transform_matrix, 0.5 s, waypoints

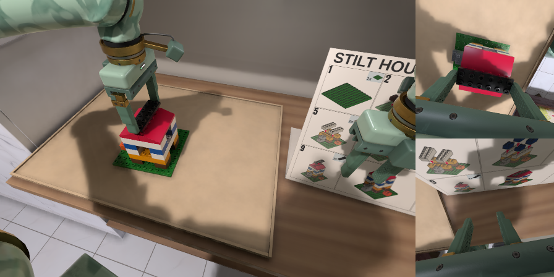R 497 -126 131, 0 0 -100, 23 -97 0, 43. L 431 311 157, 0 0 -100, -97 -24 0, 95. Base. Head 27 48. Camera 195 36 441, 60 30 -74, 45 -89 0
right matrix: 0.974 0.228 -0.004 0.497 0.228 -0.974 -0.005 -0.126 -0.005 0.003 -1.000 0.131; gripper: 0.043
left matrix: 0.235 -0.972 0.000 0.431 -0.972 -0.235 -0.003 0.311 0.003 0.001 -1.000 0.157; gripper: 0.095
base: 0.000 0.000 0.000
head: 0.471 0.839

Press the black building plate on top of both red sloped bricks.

right matrix: 0.974 0.228 -0.004 0.497 0.228 -0.974 -0.004 -0.125 -0.005 0.003 -1.000 0.131
left matrix: 0.232 -0.973 0.001 0.431 -0.973 -0.232 -0.002 0.312 0.002 0.000 -1.000 0.146; gripper: 0.085
head: 0.457 0.848
